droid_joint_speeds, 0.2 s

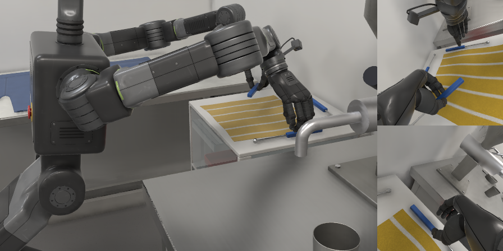R joints 124 28 -116 90 -98 99 -48, 572 -224 259, 7 1 -100, 25 -97 0, 31, tips 15 24 124, 21 70 125, 4 70 125, -13 70 121, -28 73 109. L joints 96 26 -71 83 87 -70 4, 581 24 279, -6 -4 -100, -61 79 0, 9, tips 16 -35 124, 21 -60 126, 4 -58 125, -13 -54 122, -28 -56 109. Torso joints 188. Base. Camera -33 -1168 749, 29 87 -41, 94 -33 -3

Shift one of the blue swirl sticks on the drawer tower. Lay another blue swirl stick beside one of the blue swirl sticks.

[-0.15, -0.23, 0.02, -0.39, 0.20, 0.22, 0.40, 0.67, 0.000, 0.000, 0.000, 0.000, 0.000, 0.000, 0.000, 0.000, 0.000, 0.000, 0.000, 0.000, 0.000, 0.000, 0.000, 0.00, 0.00, 0.00, 0.00, 0.00, 0.00, 0.00, 1.00, -0.006, 0.000, -0.001, 0.000, 0.000, 0.000, 0.000, 0.000, 0.000, 0.000, 0.000, 0.000, 0.000, 0.000, 0.000, 0.000, 0.000, 0.000, 0.00]
